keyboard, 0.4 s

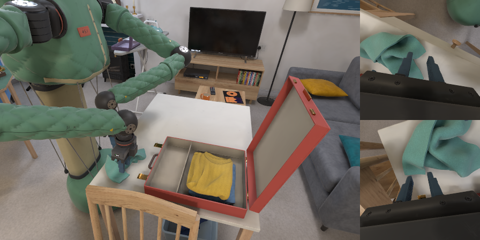R -198 605 549, -12 99 -3, 23 5 97, 34. L -266 614 688, 8 99 -9, 7 9 99, 34. Base. Camera 668, 2 57 82, 100 -3 0

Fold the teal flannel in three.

R> a3 f32 s1 L> f26
